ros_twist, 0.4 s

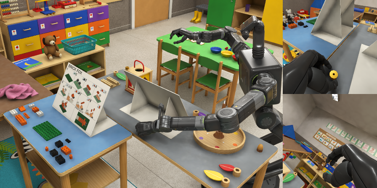R 514 -374 1071, 73 -22 -64, 62 -19 77, 26, tips 15 26 124, 24 67 126, 6 67 126, -10 41 66, -21 40 60. L 694 238 765, 6 -67 -74, -100 -9 0, 21, tips 15 -22 125, 16 -72 126, 6 -43 74, -10 -40 66, -21 -39 60. Base. Camera 665 1638 1812, 3 -86 -51, -100 -4 2

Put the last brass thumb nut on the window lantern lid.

right_twist: {linear: {x: 0.000, y: 0.000, z: 0.000}, angular: {x: 0.00, y: 0.00, z: 0.00}}
right_gripper: {position: 0.026}
right_thumb: {thumb_x: 0.000, thumb_y: 0.000, thumb_z: 0.000}
right_index: {index_x: 0.000, index_y: 0.000, index_z: 0.000}
right_middle: {middle_x: 0.000, middle_y: 0.000, middle_z: 0.000}
right_ring: {ring_x: 0.000, ring_y: 0.000, ring_z: 0.000}
right_little: {little_x: 0.000, little_y: 0.000, little_z: 0.000}
left_twist: {linear: {x: 0.001, y: -0.016, z: -0.018}, angular: {x: 0.00, y: 0.00, z: 0.00}}
left_gripper: {position: 0.020}
left_thumb: {thumb_x: 0.000, thumb_y: 0.000, thumb_z: 0.000}
left_index: {index_x: 0.000, index_y: 0.000, index_z: 0.000}
left_middle: {middle_x: 0.000, middle_y: 0.000, middle_z: 0.000}
left_ring: {ring_x: 0.000, ring_y: 0.000, ring_z: 0.000}
left_little: {little_x: 0.000, little_y: 0.000, little_z: 0.000}
cmd_vel: {linear: {x: 0.000, y: 0.000}, angular: {z: 0.000}}
